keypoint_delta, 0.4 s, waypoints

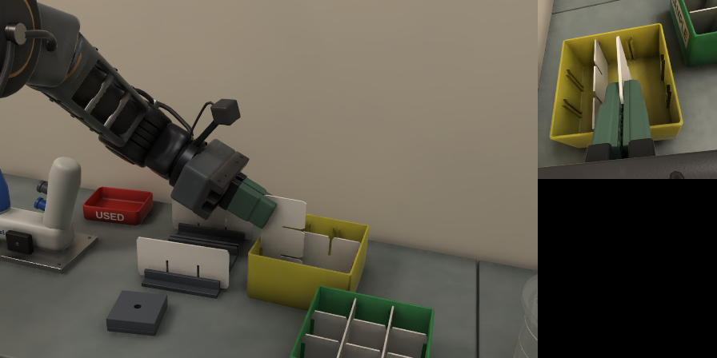R 7 363 690, 87 42 -27, -30 0 -96, 1. Base. Camera 467, 2 42 91, 100 -4 0

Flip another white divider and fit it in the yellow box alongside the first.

R500500500507500524492500476 B500500500
